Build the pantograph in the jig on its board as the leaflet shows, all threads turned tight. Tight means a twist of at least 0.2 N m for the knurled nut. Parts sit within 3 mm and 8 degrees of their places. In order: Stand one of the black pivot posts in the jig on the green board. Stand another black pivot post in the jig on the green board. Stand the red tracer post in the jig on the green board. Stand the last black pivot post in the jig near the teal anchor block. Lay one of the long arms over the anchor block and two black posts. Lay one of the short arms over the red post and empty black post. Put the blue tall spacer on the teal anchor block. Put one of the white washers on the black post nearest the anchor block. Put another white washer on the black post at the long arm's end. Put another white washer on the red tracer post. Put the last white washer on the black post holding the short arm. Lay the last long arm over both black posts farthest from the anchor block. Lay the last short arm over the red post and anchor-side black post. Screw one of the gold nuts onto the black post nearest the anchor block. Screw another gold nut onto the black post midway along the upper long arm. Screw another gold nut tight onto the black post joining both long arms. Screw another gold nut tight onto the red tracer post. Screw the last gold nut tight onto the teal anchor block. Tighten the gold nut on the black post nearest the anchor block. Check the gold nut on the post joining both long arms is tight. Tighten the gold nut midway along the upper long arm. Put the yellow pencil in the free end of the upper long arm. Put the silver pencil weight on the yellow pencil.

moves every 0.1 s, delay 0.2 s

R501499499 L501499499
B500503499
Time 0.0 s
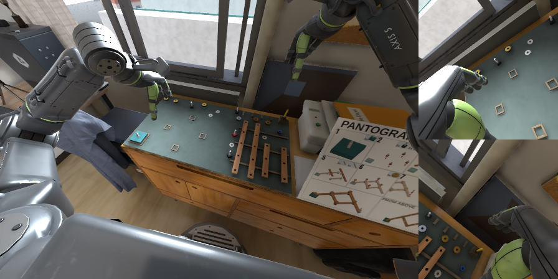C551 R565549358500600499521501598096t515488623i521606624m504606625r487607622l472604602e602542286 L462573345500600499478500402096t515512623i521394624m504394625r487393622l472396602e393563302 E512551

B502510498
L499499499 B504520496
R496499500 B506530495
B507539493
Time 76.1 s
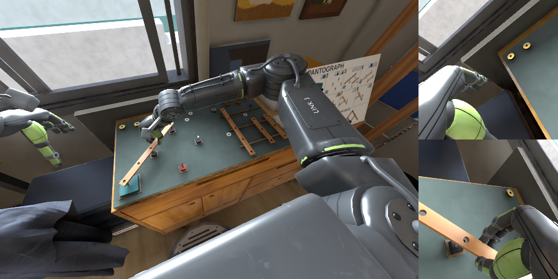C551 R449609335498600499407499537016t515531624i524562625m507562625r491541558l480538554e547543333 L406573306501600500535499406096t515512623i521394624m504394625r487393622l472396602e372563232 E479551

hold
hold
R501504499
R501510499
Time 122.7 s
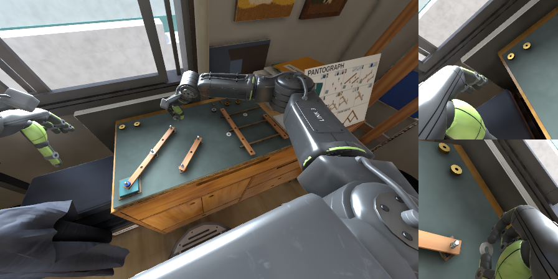C551 R463608367500600500423500563008t518531607i518562608m506545564r490542558l478541552e557554333 L406573305501600500535499406096t515512623i521394624m504394625r487393622l472396602e371563232 E479551

R496499491
hold
hold
hold
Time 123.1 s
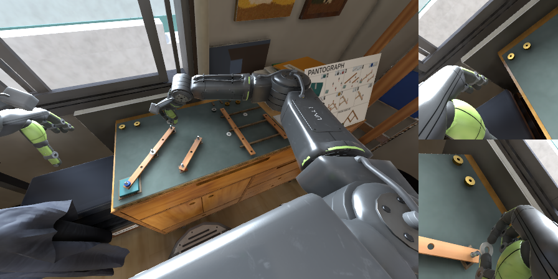C551 R459607360500600500423500563008t518531607i518562608m506545564r490542558l478541552e554552334 L406573305501600500535499406096t515512623i521394624m504394625r487393622l472396602e371563232 E479551

R501507500
R501515500
R501516499
R502511499
R502509499
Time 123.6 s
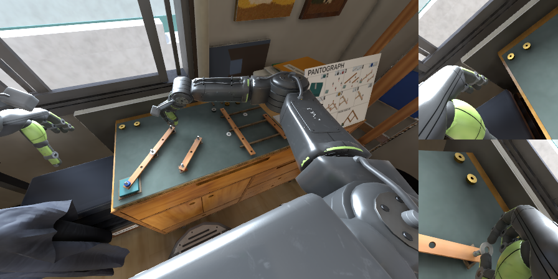C551 R459610360500600500423500563008t518531607i518562608m506545564r490542558l478541552e554554334 L406573305501600500535499406096t515512623i521394624m504394625r487393622l472396602e371563232 E479551

R501508500
R501508500
R501507500
R501504499
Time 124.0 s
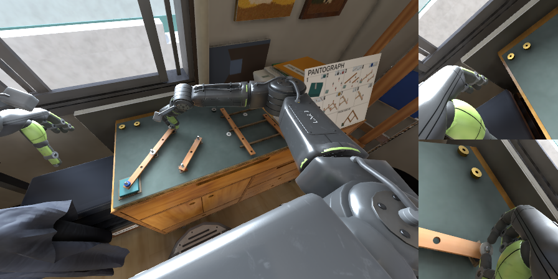C551 R459615360500600500423500563008t518531607i518562608m506545564r490542558l478541552e553557333 L406573305501600500535499406096t515512623i521394624m504394625r487393622l472396602e371563232 E479551

R501501499
hold
hold
Rt500501499i500498499
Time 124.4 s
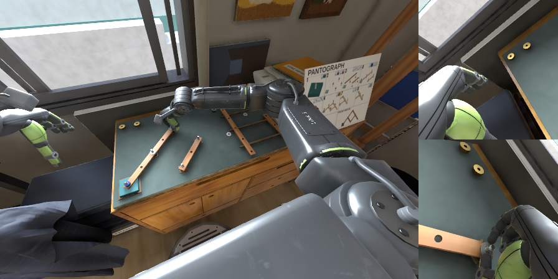C551 R459618360500600500423500563008t518531607i518562608m506545564r490542558l478541552e553558333 L406573305501600500535499406096t515512623i521394624m504394625r487393622l472396602e371563232 E479551

Rt500500501i500499500
Rt500498500i500502500
Rt500495500i500504500
Rt499493502i499507500m500499502r500500502l500500502
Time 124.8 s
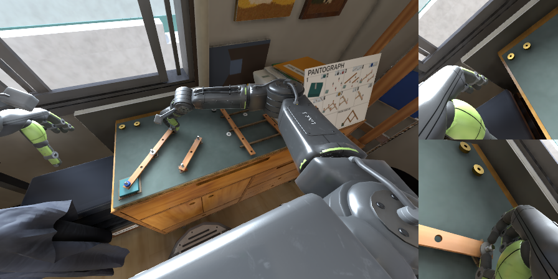C551 R459618360500600500423500563008t518531607i518562608m506545564r490542558l478541552e553558333 L406573305501600500535499406096t515512623i521394624m504394625r487393622l472396602e371563232 E479551

Rt499496500m500499505r500498503
Rm500499507r500499506l501497503
Rm500500506l501498503
Rm500500505r500500504l500500503
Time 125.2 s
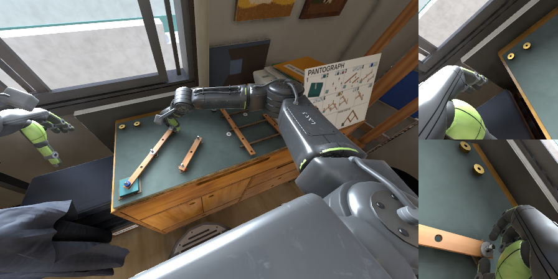C551 R459618360500600500423500563017t517525607i517569608m506544568r490540560l478541554e553559333 L406573305501600500535499406096t515512623i521394624m504394625r487393622l472396602e371563232 E479551

Rl500500503
Rr500500502
hold
Rl500500501
R503493499500501500500t500498500i500502500
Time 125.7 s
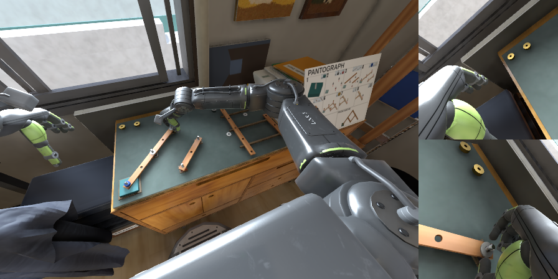C551 R459618360500600500423500563017t517525607i517569608m506544574r490540565l479539559e553559333 L406573305501600500535499406096t515512623i521394624m504394625r487393622l472396602e371563232 E479551

R506484499
R517479498500502500500
R532483497500503500500e529488498
R543489497500505500500e539491495
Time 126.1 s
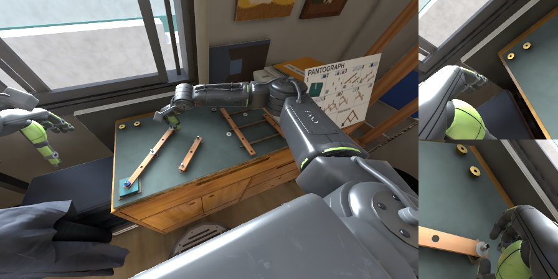C551 R461614360500600500423500564019t517523607i517571608m506544574r490540566l478539559e555557333 L406573305501600500535499406096t515512623i521394624m504394625r487393622l472396602e372563232 E479551

R548495496500505500500e542495492
R549499496500505500500
R548500496499506500500
R548500496499506499500
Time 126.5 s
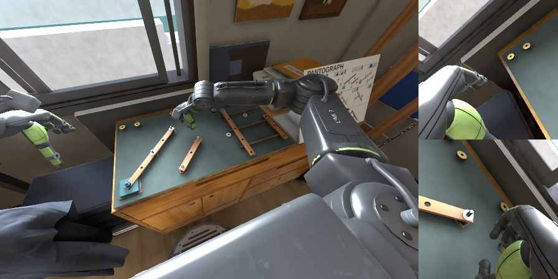C551 R479611359500600500428500569019t517523607i517571608m506544574r490540566l478539559e570554331 L406574305501600500535499406096t515512623i521394624m504394625r487393622l472396602e371563231 E479551

R548502496500505499500
R548504496500505500500
R548505496500505500500
R548505496500505500500e535497474
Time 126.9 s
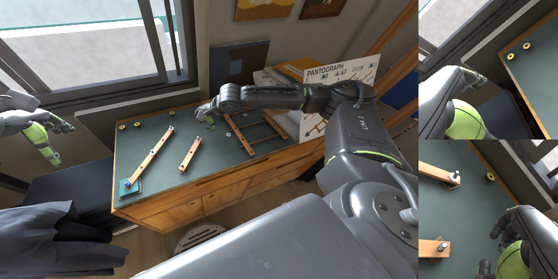C551 R500611357500600500434500575019t517523607i517571608m506544574r490540566l478539559e588554324 L405573306501600500535499406096t515512623i521394624m504394625r487393622l472396602e371563231 E479551

R545506496499505500500
R537508497499504500500
R524511498500503499500
R511509499
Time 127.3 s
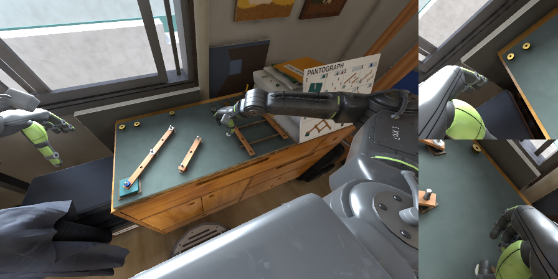C551 R520614355500600500440500580019t517523607i517571608m506544574r490540566l478539559e604554312 L405573306501600500535499406096t515512623i521394624m504394625r487393622l472396602e371563232 E479551

hold
hold
hold
hold
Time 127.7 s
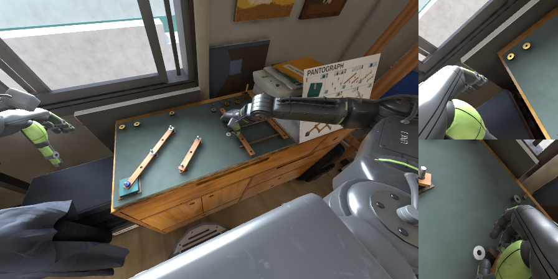C551 R524617355500600500442500581019t517523607i517571608m506544574r490540566l478539559e609555308 L405573306501600500535499406096t515512623i521394624m504394625r487393622l472396602e371563232 E479551

hold
hold
R499499499
hold
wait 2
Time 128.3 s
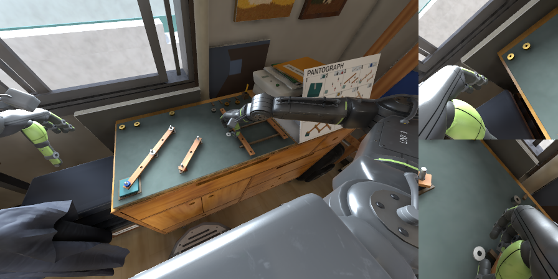C551 R524617355500600500442500581019t517523607i517571608m506544574r490540566l478539559e608555308 L405573306500600500535499406096t515512623i521394624m504394625r487393622l472396602e371563232 E479551

R500505499
R500512499500500501500
R500513500
R500511499
R500506499
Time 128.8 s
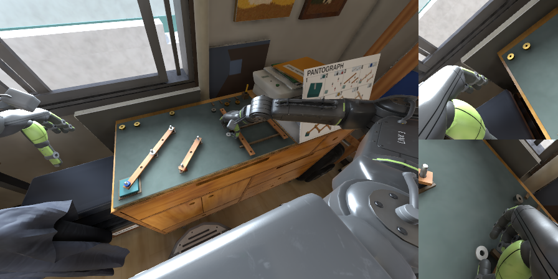C551 R524620355500600500442500581019t517523607i517571608m506544574r490540566l478539559e608555308 L405573306501600500535499406096t515512623i521394624m504394625r487393622l472396602e371563232 E479551

hold
hold
Rt501505500i501495500
hold
R501499499i500495500
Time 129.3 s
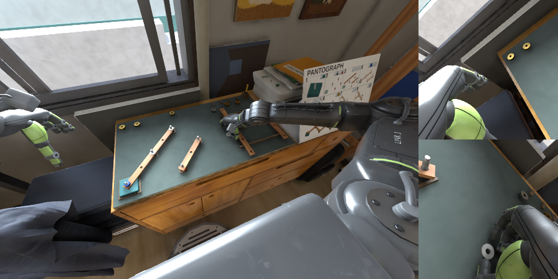C551 R524623355500600500442500581019t517523607i517571608m506544574r490540566l478539559e608557309 L405573306501600500535499406096t515512623i521394624m504394625r487393622l472396602e371563232 E479551

Ri500495500
Rt500501500i500495500
Rt500502500i501495500
Rt500503500i501495500
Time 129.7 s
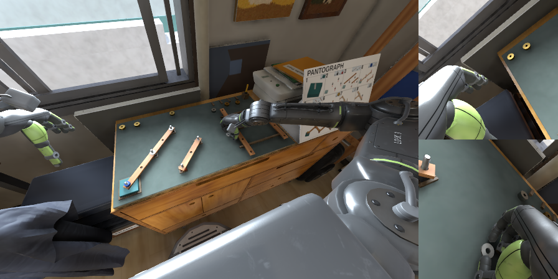C551 R524623355500600500442500581012t518528607i517565608m506544574r490540566l478539559e608557308 L405573306501600500535499406096t515512623i521394624m504394625r487393622l472396602e371563232 E479551

Rt500504500i501495500
Rt500500499i500499499
Rt500503498i500497498m500500498r500500498l501500498
Rm500500497r500500497
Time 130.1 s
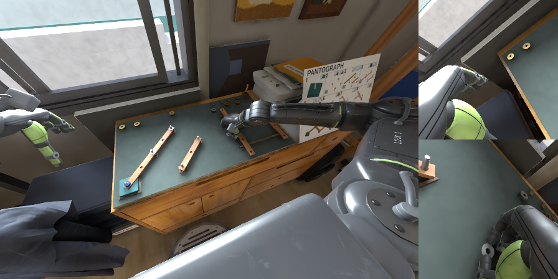C551 R524623355500600500442500581008t517529607i518560608m506544574r490540566l478539559e608556308 L405573306501600500535499406096t515512623i521394624m504394625r487393622l472396602e371563232 E479551

Rt501505498i501496498m500500497l501500497
Ri501495498m500500497r500500497
Rt500503498m500500497r500500497l500500498
Rm500500497l500500498
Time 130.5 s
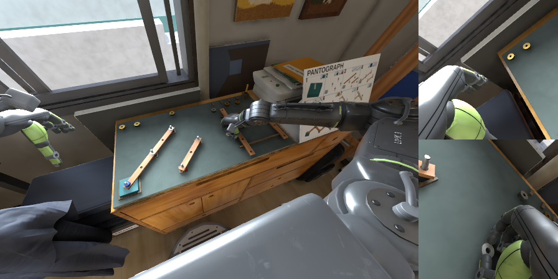C551 R524623355500600500442500581007t518530607i518561608m506544571r490540563l479539557e608556308 L405573306501600500535499406096t515512623i521394624m504394625r487393622l472396602e371563232 E479551

Rm500500497r500500497l500500498
hold
R500498499m500500497r500501498l500501498
R500494499
R500488499
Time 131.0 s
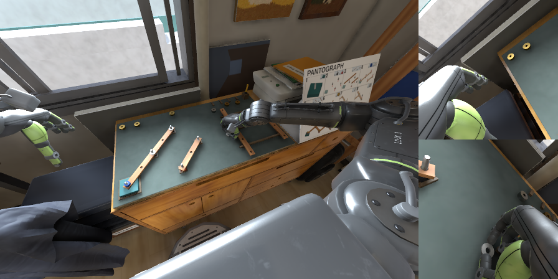C551 R524623355500600500442500581007t518530607i518561608m507544567r491540559l479539554e608556308 L405573306501600500535499406096t515512623i521394624m504394625r487393622l472396602e371563232 E479551

R497486496m500501499r499501499l500501499
R491487491500499500500
R479486481500496500500
R470486472500495500500
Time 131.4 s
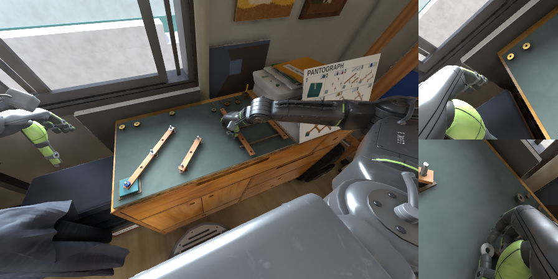C551 R524619355500600500442500581007t518530607i518561608m507544565r490541558l479541553e608556308 L405573306501600500535499406096t515512623i521394624m504394625r487393622l472396602e371563232 E479551

R464486466500494500500e479496519
R462485464500494500500
R461486463500494500500
R461488462500494500500
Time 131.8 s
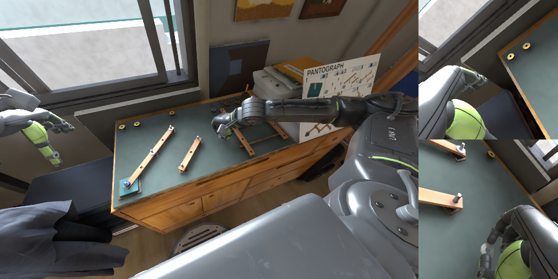C551 R512614344500600500436500577008t518530607i518561608m507545564r490542558l478541552e603555314 L405573306500600500535499406096t515512623i521394624m504394625r487393622l472396602e371563232 E479551

R461490462500494500500
R461491463500494500500e455498524
R461493463500493500500
R464494464500493500500
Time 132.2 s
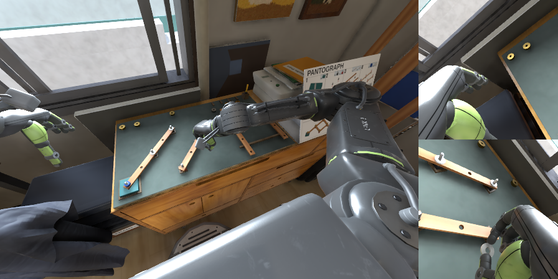C551 R494609328500600500430500571008t518530607i518561608m507545564r490542558l478541552e588555324 L405573306500600500535499406096t515512623i521394624m504394625r487393622l472396602e371563232 E479551

R472497472500495500500
R481501482
R491501491499499501500
hold
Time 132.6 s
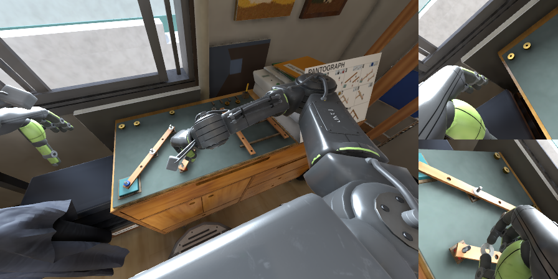C551 R479605314500600500423500564008t518530607i518561608m507545564r490542558l478541552e567554332 L405572306501600500535499406096t515512623i521394624m504394625r487393622l472396602e372563232 E479551

hold
hold
hold
hold
